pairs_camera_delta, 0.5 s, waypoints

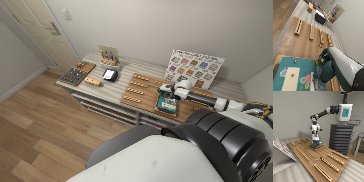R 216 35 769, 1 57 82, -71 -57 41, 8, tips 18 30 106, 19 64 108, 7 44 65, -10 41 58, -21 40 53. Base. Head -25 55. Camera 733, 0 -57 -82

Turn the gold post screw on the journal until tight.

position x=+2 y=+3 z=-1 rotation rx=+0.1 ry=+27.6 rz=+40.1 grip=-8 thumb thumb_x=+1 thumb_y=+15 thumb_z=-7 index index_x=+2 index_y=-16 index_z=-9 middle middle_x=+0 middle_y=+1 middle_z=-2 ring ring_x=+0 ring_y=+1 ring_z=-1 little little_x=+0 little_y=+1 little_z=-2 | base forward=+0 left=+0 turn_left=+0.0
